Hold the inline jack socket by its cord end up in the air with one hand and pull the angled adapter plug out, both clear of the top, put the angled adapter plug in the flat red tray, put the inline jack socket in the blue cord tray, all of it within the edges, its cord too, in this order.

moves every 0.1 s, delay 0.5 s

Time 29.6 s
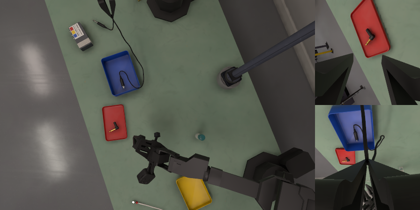C584 R461665348511584447598500521002 L481693240434569529565572474032

R494435483497514504500
R497445478497512504500
R501457473497510504500
R503466470497508504500
R506475467497507503500
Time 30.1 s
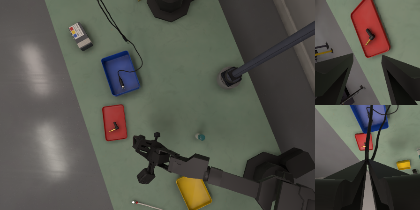C584 R456638346496582443600504498002 L481693240434569529565572474032

R508482465497506503500
R509487463497505503500
R511490461498504504500
R511491462497504503500
R511492463497504503500
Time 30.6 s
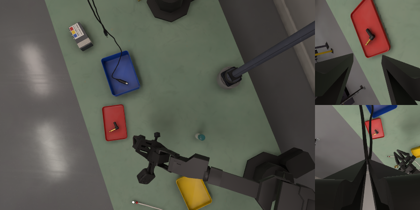C584 R455623336486581443598505482002 L481693240434569529565572474032

R509491469497504503500
R507491476497503503500
R505491485
hold
hold
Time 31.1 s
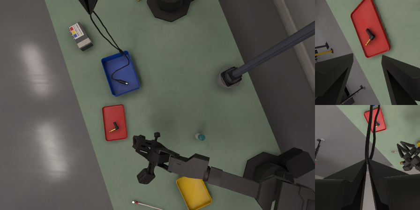C584 R458622321481581444597506475002 L481693240434569529565572474032

hold
hold
hold
hold
R500493493
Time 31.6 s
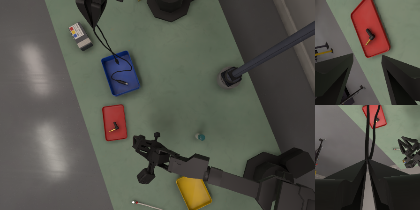C584 R460622315479580444596507473002 L481693240434569529565572474032

R497496485
R492501473
R489506464498500502500
R490511461
R495515465
